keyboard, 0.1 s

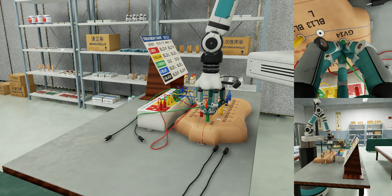R 227 293 848, 0 100 0, -100 0 8, 6, tips 0 -14 145, 8 -2 144, 6 7 145, -7 7 145, -9 -3 144. Base. Camera 395, 0 27 96, 100 1 0

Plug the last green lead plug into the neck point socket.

> r8 w1 z20 index 1 0 0 middle 0 1 0
